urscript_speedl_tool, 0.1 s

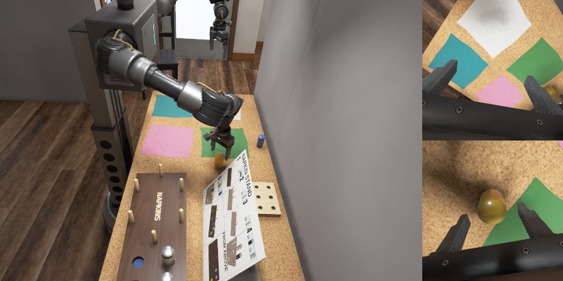R 96 854 913, -1 100 0, -73 -1 68, 78. L 69 553 1388, 0 100 0, 53 0 -85, 110. Base. Camera 934, 4 65 76, 100 -6 0

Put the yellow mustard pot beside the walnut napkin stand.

speedl(in_tool([-0.005, -0.002, 0.107, 0.00, 0.00, 0.00]), a=5) # right
rq_move(74) # right
speedl(in_tool([0.000, 0.000, 0.000, 0.00, 0.00, 0.00]), a=5) # left
rq_move(0) # left
set_base([0.000, 0.000, 0.00])
